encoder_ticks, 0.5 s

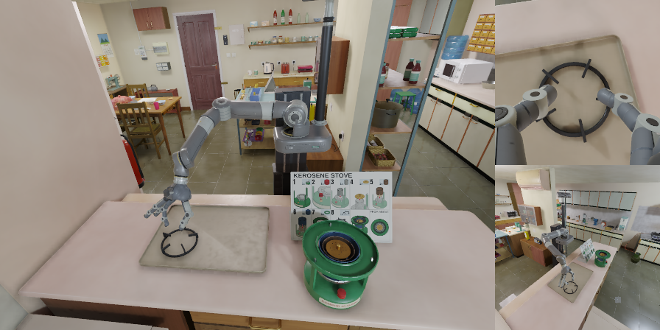R joints 101 83 73 87 107 -46 -73, 523 -578 1038, 53 -18 -83, -32 -95 0, 54, tips 0 -40 175, 30 125 156, 0 38 178, -30 125 156. Torso joints 955. Base. Camera 1284 -190 1761, -86 -6 -51, -3 100 -7
3198,2997,2879,3041,3264,1525,1212,54,0,-40,175,30,125,156,0,38,178,-30,125,156,955,0,0,2048

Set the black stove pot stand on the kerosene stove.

3216,3058,2897,2950,3288,1541,1093,55,0,-40,176,30,125,157,0,38,178,-30,124,157,955,0,0,2048
